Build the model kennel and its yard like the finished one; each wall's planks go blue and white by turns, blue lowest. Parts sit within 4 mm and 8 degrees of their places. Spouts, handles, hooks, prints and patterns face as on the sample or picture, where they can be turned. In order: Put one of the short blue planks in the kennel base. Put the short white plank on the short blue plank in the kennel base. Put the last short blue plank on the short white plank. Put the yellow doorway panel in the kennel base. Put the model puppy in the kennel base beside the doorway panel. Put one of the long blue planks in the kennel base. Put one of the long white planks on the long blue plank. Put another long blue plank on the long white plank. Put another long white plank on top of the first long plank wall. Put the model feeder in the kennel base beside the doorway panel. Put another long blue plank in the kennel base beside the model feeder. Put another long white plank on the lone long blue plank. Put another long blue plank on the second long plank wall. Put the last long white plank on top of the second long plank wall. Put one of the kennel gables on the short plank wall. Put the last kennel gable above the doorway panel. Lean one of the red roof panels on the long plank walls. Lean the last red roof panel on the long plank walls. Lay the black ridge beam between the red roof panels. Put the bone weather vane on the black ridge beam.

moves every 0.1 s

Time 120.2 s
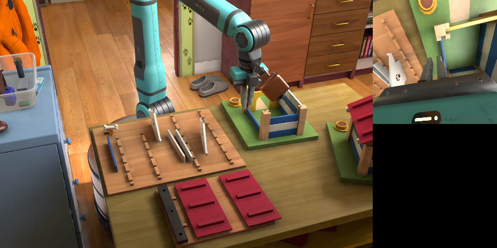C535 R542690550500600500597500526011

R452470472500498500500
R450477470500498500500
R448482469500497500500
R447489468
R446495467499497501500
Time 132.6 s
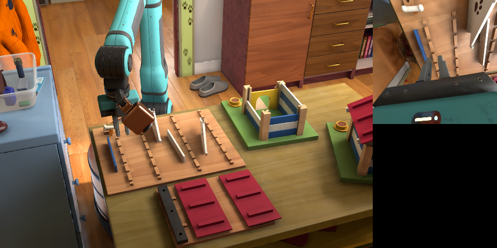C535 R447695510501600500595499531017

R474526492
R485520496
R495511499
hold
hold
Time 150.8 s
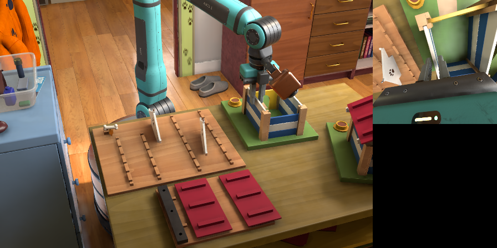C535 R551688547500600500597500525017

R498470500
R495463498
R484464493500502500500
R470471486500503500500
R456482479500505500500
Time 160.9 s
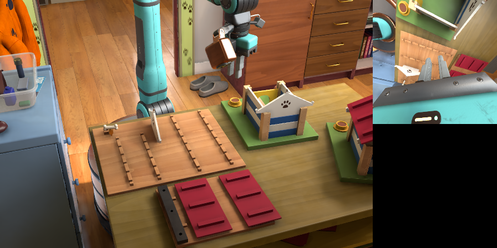C535 R531658535500600501577500436017

R449509506499478500500
R448511505499478500500
R448512505500477501500
R449513505500477501500
R449514506500477500500
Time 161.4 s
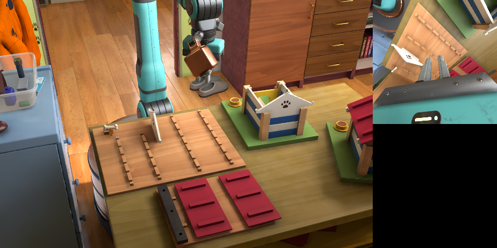C535 R506664537500600500595500470017

R449515506500477500500
R449517505499477500500
R449519505499477501500
R449523505499477501500
R450525506500478501500
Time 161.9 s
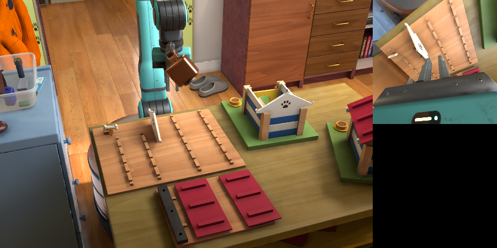C535 R483673539500600500600500506017

R454530505500480501500
R461531505500483500500
R474528504500488500500
R486522502
R495512501500497501500
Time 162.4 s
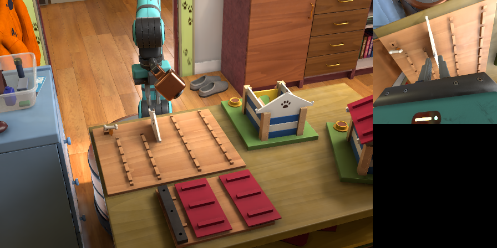C535 R470684540501600500597499525017

R498505501
hold
hold
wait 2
R500505501
R500512501
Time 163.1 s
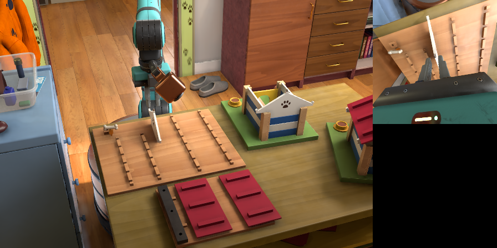C535 R470686540500600500596500526017

R500520502
R500525501
R500527502
R500526501
R500519501
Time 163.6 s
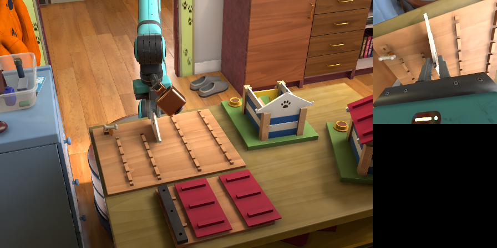C535 R470698540500600501596500526017

R500512501
R500505501
hold
hold
R500499501499501500483
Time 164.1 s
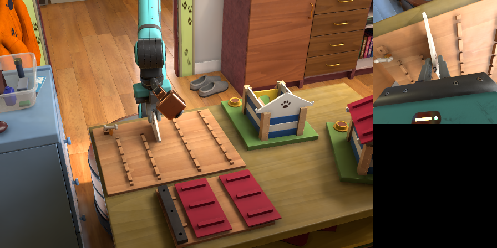C535 R470700540500600500596500526017

hold
hold
hold
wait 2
R500490501500499500500
R502480501500498500500
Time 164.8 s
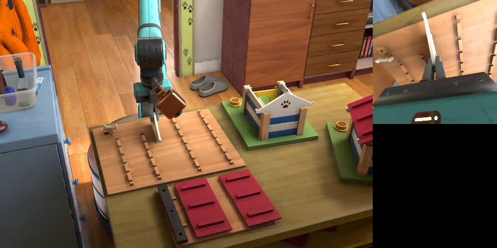C535 R470699540500600500597500526005

R512467505500494500500
R525459509500488500500
R537458513500482500500
R543462515500479499500
R547468516501477499500
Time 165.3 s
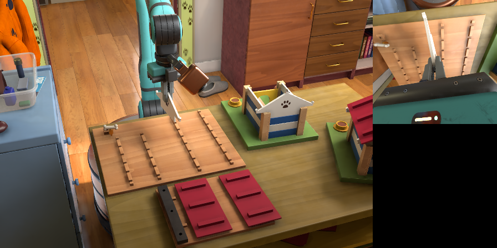C535 R483683544499600500588501547005

R548473517501477499500
R548477516501476499500
R548479516500477499500
R548481516500476499500
R548483517500477499500
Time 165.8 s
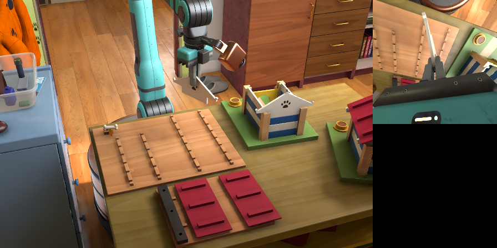C535 R504673552500600500565501576005

R548485517501476499500
R548486517501477499500
R548487516500476500500
R548488516500477499500
R548490516500476499500
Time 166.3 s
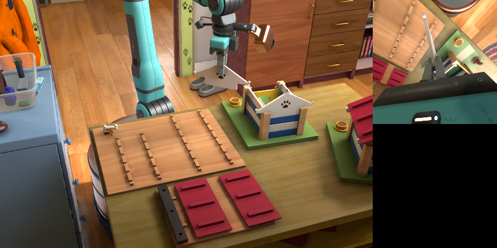C535 R523668558499600499538501593005

R548491517501477499500
R548493517501476500500
R548494517501477500500
R548497516501476500500
R547499516500477499500
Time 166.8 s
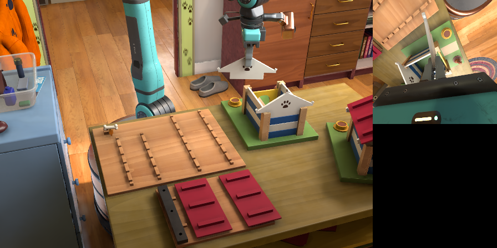C535 R547664566499600500498500600005

R544504515500478499500
R539508513500481499500
R528512509501487499500
R517513506501492500500
R506509503
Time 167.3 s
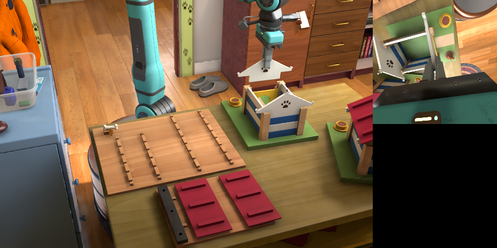C535 R560669571500600500476500597005

hold
hold
hold
R500503500499500499500
R500506500
R500509500
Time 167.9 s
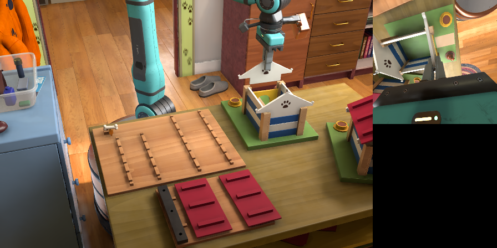C535 R561671571500600500475500597005

R500510500
R499514500
R499516501
R499515501
R499510501
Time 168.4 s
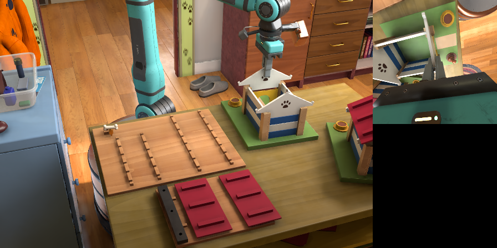C535 R561677571500600500475500597005

hold
hold
hold
R500499501500500500512
hold
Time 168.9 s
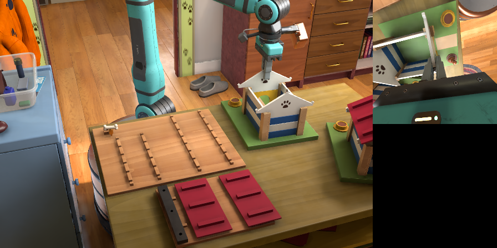C535 R561678571500600499475501597007

hold
R499499500
hold
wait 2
R499490501
R499480501
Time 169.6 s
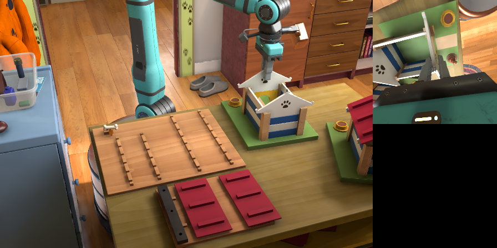C535 R561678571500600500475500597017

R499464501
R498455499500500500509
R497454493
R495463483
R492478466500499500500
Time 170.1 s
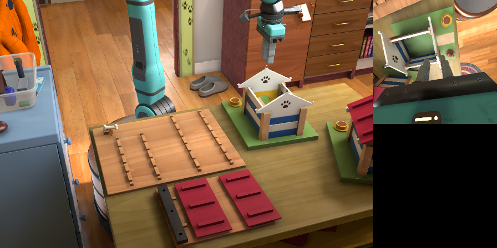C535 R560661569500600499475501597026

R488491451
R485502441500499500500
R484509438500499500500
R484512437500498501500
R484515437
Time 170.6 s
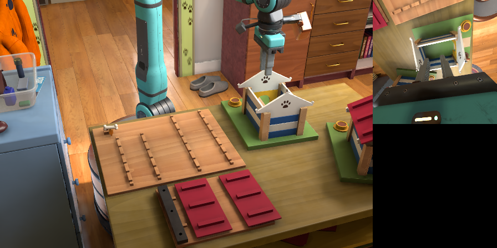C535 R555661544501600500473500596026

R484517437
R484518438499499500500
R484520439499498500500
R485521439
R485523440
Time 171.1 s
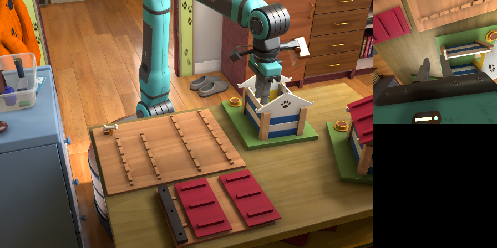C535 R549669518500600500471500596026

R485524440499499500500
R485525441
R485527442499498500500
R486529443
R486531444
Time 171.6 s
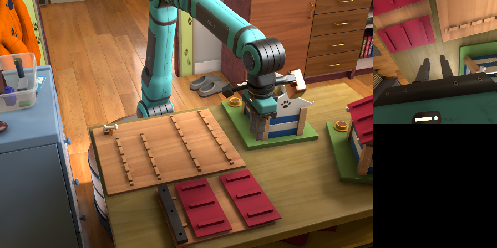C535 R543682489501600500469500595026

R487533446500499501500
R488536449
R489538457
R491537467499499500500
R494530480
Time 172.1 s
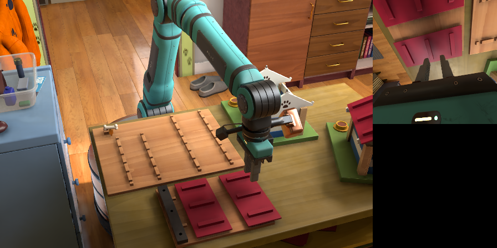C535 R539697469500600501468499595026

R497521490
R500511497
hold
hold
hold
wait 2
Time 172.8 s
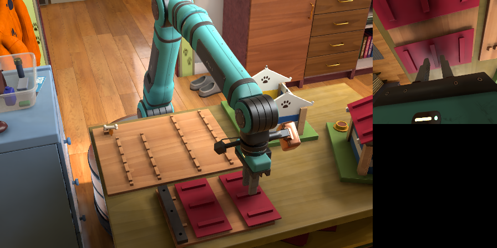C535 R538704464500600500468500595026

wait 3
R500505502
R500512502
R499515501
R499512501
R499506501
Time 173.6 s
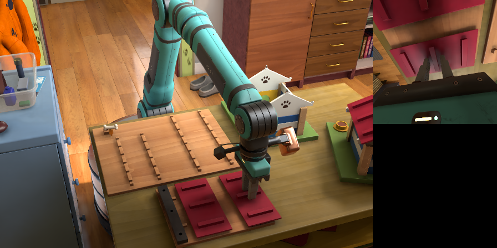C535 R537709464500600500468500595026

R500502501
hold
R500499501500500500474
hold
hold
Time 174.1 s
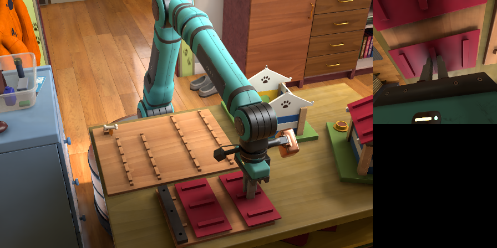C535 R537710465500600500468500595011

hold
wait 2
R500490501
R500479502
R502462505
R504449509500500501500
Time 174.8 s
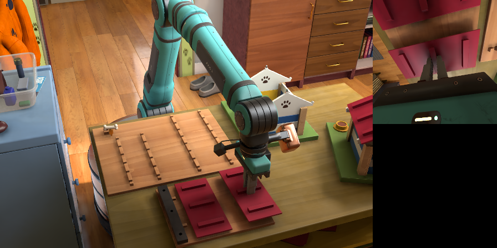C535 R538704465500600500468500595011

R508441517499500503500
R512439525499501504500
R515443533498501506500
R518448539499501506500
R521453544498501507500
